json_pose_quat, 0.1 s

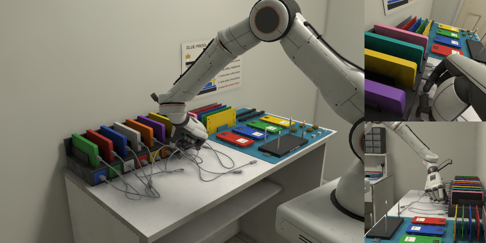R 734 99 27, 39 7 -92, 8 -100 -4, 1, tips 25 50 155, 25 80 159, 9 65 87, -15 62 78, -32 60 70. Base. Camera -287 748 572, 79 -51 -34, -55 -84 -2
{"arm": {"position": [0.734, 0.099, 0.027], "rotation": [0.030, -0.978, -0.037, -0.202], "gripper": 0.001, "thumb": [0.025, 0.050, 0.155], "index": [0.025, 0.080, 0.159], "middle": [0.009, 0.065, 0.087], "ring": [-0.015, 0.062, 0.078], "little": [-0.032, 0.060, 0.070]}, "base": [0.000, 0.000, 0.000]}

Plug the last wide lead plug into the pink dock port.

{"arm": {"position": [0.734, 0.098, 0.027], "gripper": 0.000, "thumb": [0.027, 0.067, 0.147], "index": [0.029, 0.062, 0.148], "middle": [0.010, 0.065, 0.088], "little": [-0.031, 0.060, 0.071]}}
